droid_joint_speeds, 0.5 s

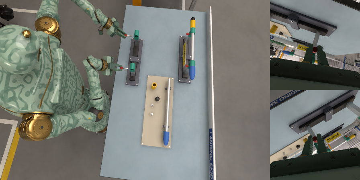R joints 43 -10 -74 107 42 -133 140, 389 133 995, 69 17 -71, 14 92 35, 14. L joints 81 97 -103 132 42 -34 69, 423 373 996, 73 -19 -66, 15 98 -12, 14. Torso joints 368. Base. Camera 470 -287 1933, 1 27 -96, 100 -4 0

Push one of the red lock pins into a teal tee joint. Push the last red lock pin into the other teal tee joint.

[0.04, 0.01, 0.03, -0.03, 0.01, 0.05, -0.04, 1.00, 0.00, -0.06, 0.01, -0.04, 0.01, -0.01, 0.01, 1.00, 0.000, 0.000, 0.000, 0.000]
